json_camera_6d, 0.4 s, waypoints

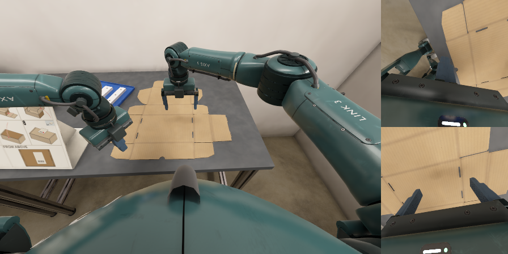R -40 -87 591, 0 64 76, 100 -2 1, 110. L -215 62 440, 0 65 76, 53 -65 55, 0. Base. Head -2 50. Camera 484, 0 -65 -76
{"right": {"position": [-0.040, -0.087, 0.591], "rotation": [-0.024, -0.764, 0.645, 1.000, -0.021, 0.012], "gripper": 0.110}, "left": {"position": [-0.215, 0.062, 0.440], "rotation": [-0.847, -0.404, 0.345, 0.531, -0.647, 0.547], "gripper": 0.000}, "base": [0.000, 0.000, 0.000], "head": [-0.034, 0.866]}

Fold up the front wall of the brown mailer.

{"right": {"position": [-0.040, -0.087, 0.591], "rotation": [-0.023, -0.765, 0.644, 1.000, -0.020, 0.011], "gripper": 0.110}, "left": {"position": [-0.184, 0.085, 0.451], "rotation": [-0.995, -0.073, 0.069, 0.100, -0.759, 0.643], "gripper": 0.000}, "base": [0.000, 0.000, 0.000], "head": [-0.033, 0.866]}
